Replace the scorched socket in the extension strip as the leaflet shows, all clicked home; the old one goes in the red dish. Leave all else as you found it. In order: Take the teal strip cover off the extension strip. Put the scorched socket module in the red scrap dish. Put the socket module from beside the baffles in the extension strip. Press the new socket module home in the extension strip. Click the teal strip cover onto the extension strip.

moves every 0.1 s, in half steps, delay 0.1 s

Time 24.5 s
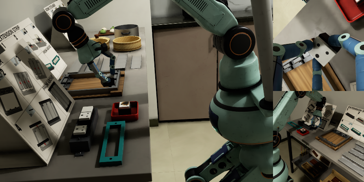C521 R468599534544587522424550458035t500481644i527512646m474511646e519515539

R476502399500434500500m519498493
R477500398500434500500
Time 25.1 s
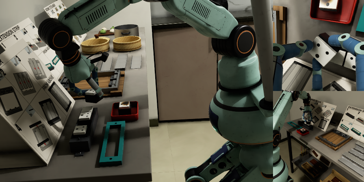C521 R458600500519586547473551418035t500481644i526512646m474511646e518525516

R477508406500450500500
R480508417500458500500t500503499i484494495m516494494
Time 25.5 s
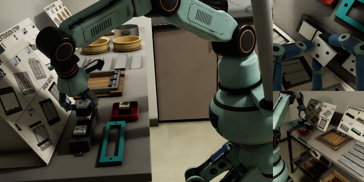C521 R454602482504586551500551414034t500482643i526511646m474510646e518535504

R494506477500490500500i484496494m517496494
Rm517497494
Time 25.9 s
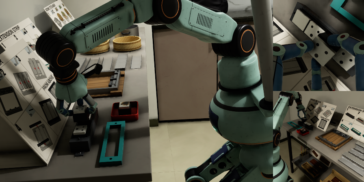C521 R453602479502586551504551414033t500482643i526510646m474509646e518537502

hold
Rm518498494
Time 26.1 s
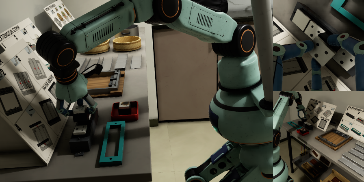C521 R453603479501586551504551414033t500482643i526510646m474509646e518537502

R500500500i483498494
R500508500502500501500
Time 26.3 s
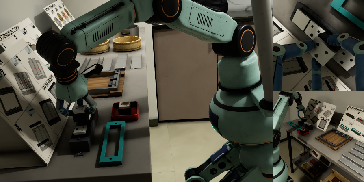C521 R453603479501586551504551414033t500482643i527510646m474510646e518536502

R501518498504500502500
R501522498504500502500
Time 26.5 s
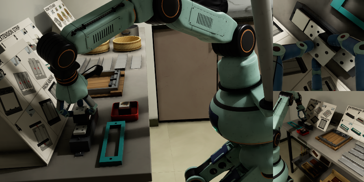C521 R453604479500585552503552415033t500482643i526511646m474510646e518537502

R500524500
R502526501t500501500
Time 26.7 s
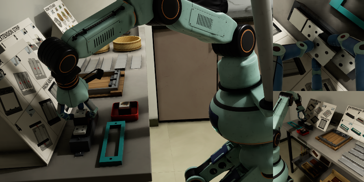C521 R453607479500585553503553415033t500482643i526511646m474510646e518538501

R500526500i482498494
R500524500
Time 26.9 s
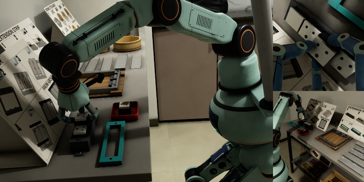C521 R453610479500585553503553415033t500482643i526511646m474510646e517539501

R500522500i482499494m518498494
R500518500i483499494m517499494
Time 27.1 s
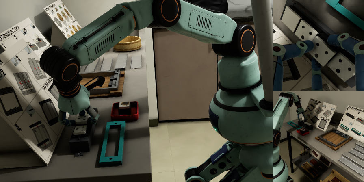C521 R453612479500585553503553415033t500482643i526511646m474510646e517539501

R500514500t500500499
hold
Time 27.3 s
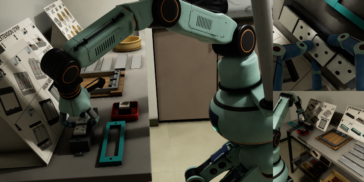C521 R453613479500585553503553415033t500482643i526510646m474509646e517540501

R498508499
Rt500501500m518499494
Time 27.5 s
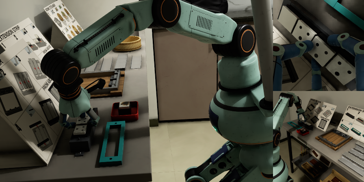C521 R453613479500585553503553415033t500482643i527510645m474509646e517540501

Ri482500495
Ri486500496m513499496
R500504500t500501500i495500499m505500499
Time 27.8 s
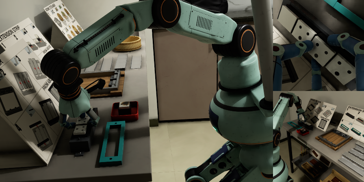C521 R453613479500585553503553415033t500482643i527510645m474509646e517540501

R500500500t500499500i501500500m499501500
Rt500496500i503502500m498502500
R498496499498500499500t500494500i504503500m496503500
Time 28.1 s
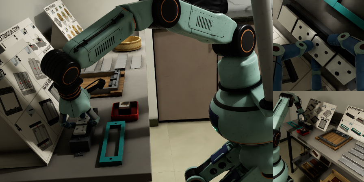C521 R453613479500585553503553415036t500481643i528510646m473509646e517540501

R500486491488500501500t500485502i506507500m494507500
R500480482475502500500t500487503i504507501m496507501
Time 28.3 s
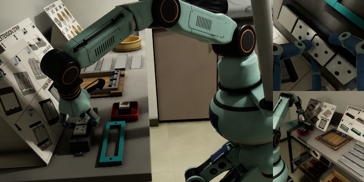C521 R453613478500586551503551414042t500477643i530512646m471511646e517538502

R501480473462504500500t500490503i501505501m498505501
R502484467453504500500i499502501
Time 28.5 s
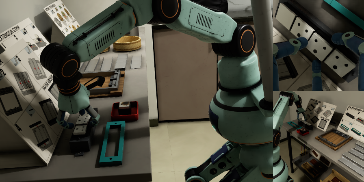C521 R453610476500591541502541409055t500467645i533517646m468516646e518533505

R501488469454504501500t500498501m500501500
R500496475462504500500i499500500
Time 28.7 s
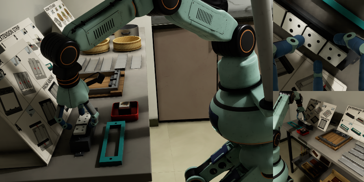C521 R453609471500597524501524403057t500465646i532518647m468517647e519528509

R499506484477502501500t500499500
R500512496
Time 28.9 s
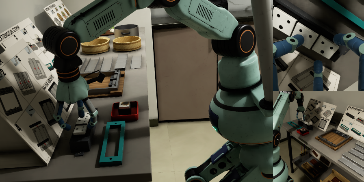C521 R453609469500599512499512401057t500464646i532518647m468518647e520525512

R500514500
R499514502
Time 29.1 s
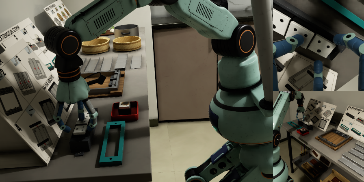C521 R453610468500599511499511401057t500464646i532518647m468518647e520525512

R500518500
R498520499t500499501
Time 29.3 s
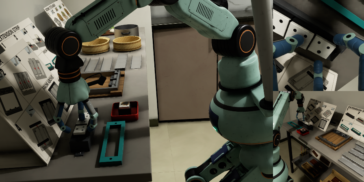C521 R453611468500599511499511401057t500464646i532518647m468518647e520525512

R500516500
hold
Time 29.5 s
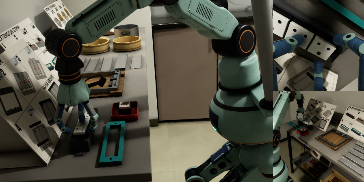C521 R453612468499599511499511401057t500464646i532518647m468518647e520526511

Rt500499502
hold
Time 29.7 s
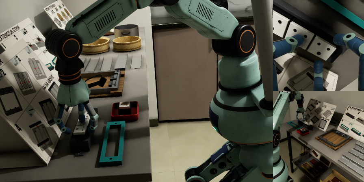C521 R453611468499599512499512401057t500464646i532518647m468518647e520526511

R498512499t500492502i506504500m495504500
R500492500496502498500t500477501i516510500m484510500
R502470501496508498500t500472500i516510500m484510500
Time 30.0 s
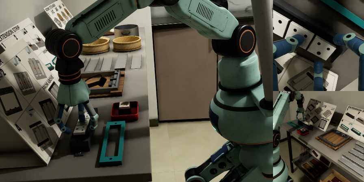C521 R453611468500599512499512401062t500462647i534520647m466519647e520526511

R516460499496530500500t500483499
R531466496496552500500t500497499
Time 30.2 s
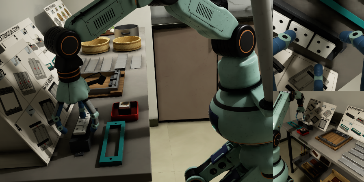C521 R454607468501599510493510401093t500441647i546526647m454526647e521523513

R537480494497560501500t500504500
R537488494496564503500t500504500
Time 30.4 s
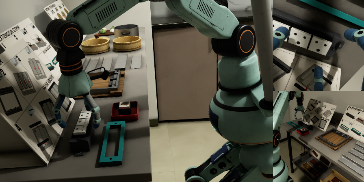C521 R458604468503600508471509405098t500440647i548528647m452528647e524520514

R538494493496564503500
R537500494496564503500
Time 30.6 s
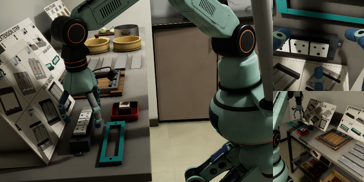C521 R462603467503600506449507414097t500443647i548528647m452528647e526517515

R534508495496564503500
R531514496496564503500
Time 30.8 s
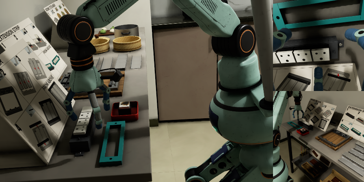C521 R466604466503600504429505429096t500443647i548528647m452528647e528514516

R529522497496562503500
R524528497498562504500
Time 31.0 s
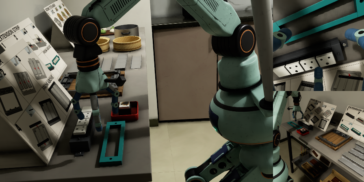C521 R469606466503600502414503449096t500443647i548528647m452528647e530512517

R518532496499558502500
R511534497499554502500
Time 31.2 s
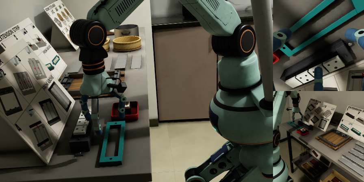C521 R472609465502600501405502470096t500443647i548528647m451528647e530512517

R507532499501544503500
R504526500501532503500
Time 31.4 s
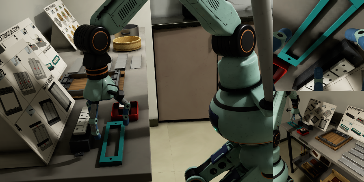C521 R472613465501600500401501489096t500443647i548528647m451528647e530512517

R502516501499516502500
hold
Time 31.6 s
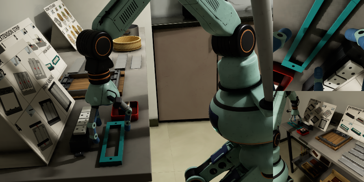C521 R473615465500600500400500500096t500443647i548528647m451528647e530513517

R498500499500500500500
hold
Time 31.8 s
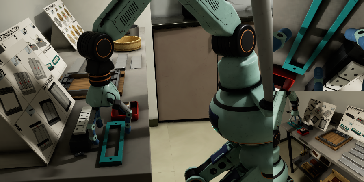C521 R473616465500600500400500500096t500443647i548528647m451528647e530513516

R500500500
R500502500
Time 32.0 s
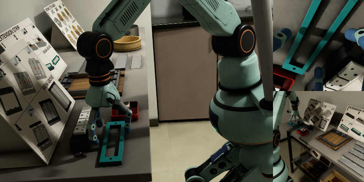C521 R473616465500600500400500500096t500443647i548528647m451528647e530513516

R500516500
R501532498t500504500i496497500m504497500
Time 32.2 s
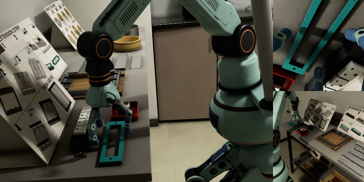C521 R473616465500600500400500500096t500443647i548528647m451528647e529513516

R501532498
R500526500t500504500i496497500m504498500
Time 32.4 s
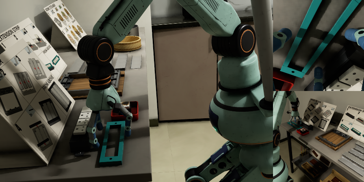C521 R473620465500600500400500500093t500445647i547527647m453527647e528515515

Ri496498500m504498500
Rt500503500
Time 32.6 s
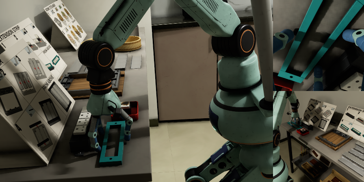C521 R473623465500600500400500500088t500447647i545526647m455526647e528515515

R500500500t500508500i496498500m504498500
Rt500510500i496498500m504498500
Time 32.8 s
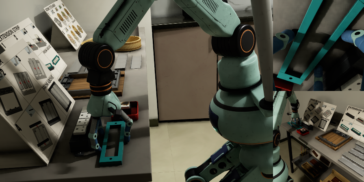C521 R473622465500600500400500500084t500449647i543525647m457525647e528515515

Rt500500499i496497500m504498500
Rt500498500i496497500m500499500
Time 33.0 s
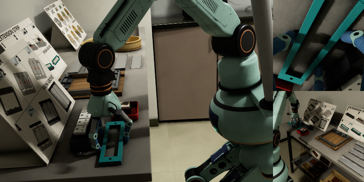C521 R473623465500600500400500500080t500453647i541525647m459525647e528515515

hold
Rt500503500i498498500m502498500
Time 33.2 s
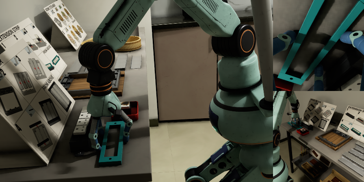C521 R473623465500600500400500500080t500450647i540523647m459524647e528515515

Rt500508499i493496499m509495499
Rt500513498i488492497m514492497
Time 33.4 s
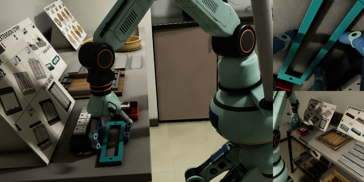C521 R473623465500600500400500500077t500451647i538523647m461523647e528515515

Rt500513498i486491497m514492497
Rt500516498i487490497m511491498
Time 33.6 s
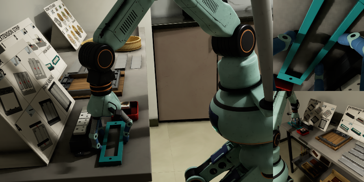C521 R473623465500600500400500500070t500452646i534523646m467522645e528515515

Ri490489498m507492499
Rt500515498i492489498m505491499
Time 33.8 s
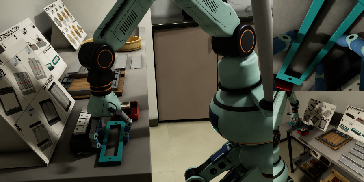C521 R473623465500600500400500500068t500452646i532522646m468522646e528515515

Ri494488497
R500496500
R500478500t500514498i495488497m504490498
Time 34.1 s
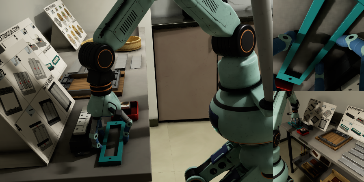C521 R473622465500600500400500500068t500452647i532522646m468521646e528515515

R495456504
R480438517
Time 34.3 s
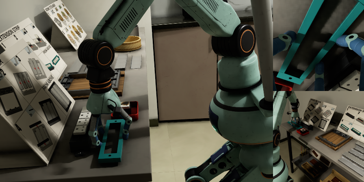C521 R472618465500600500400500500068t500451647i533522646m468521646e529513516

R464430531
R443444544501498498500t500516498i495488498m503490498
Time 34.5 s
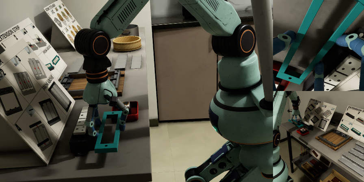C521 R469610468500600500400500500068t500451647i533521646m468521646e530512519

R428466555
R430490556501500498500
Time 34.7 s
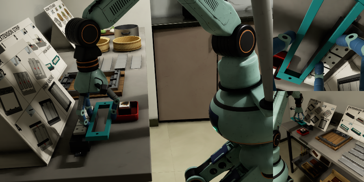C521 R461606474501600500400501499068t500451647i533521646m467520646e527513521

R440504550501500498500i496487498m503491499
R455512535
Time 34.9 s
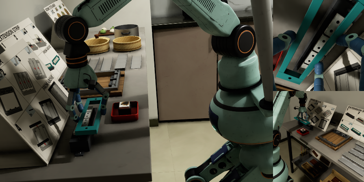C521 R454606480502600500400502499068t500451647i533521646m467520646e523515523

R467516523m502490499
R485510512
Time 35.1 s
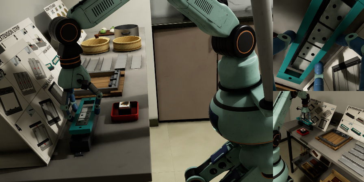C521 R450608483502600500400502499069t500451647i533520646m467520646e521518523

hold
hold
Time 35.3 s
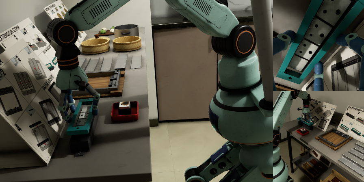C521 R450608483502600501400502499069t500451647i533520646m467520646e521518523

hold
R500500500
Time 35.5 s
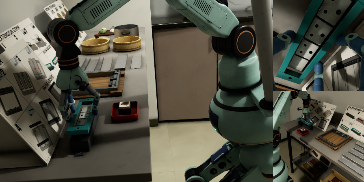C521 R450608483502600501400502499069t500451647i533520646m467520646e521518523

R497504501
R497508501503500499500
R497512501
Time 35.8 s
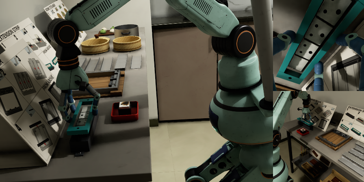C521 R449609484502600501400502499069t500451647i533520646m467520646e520519523

R500512500
R500510500
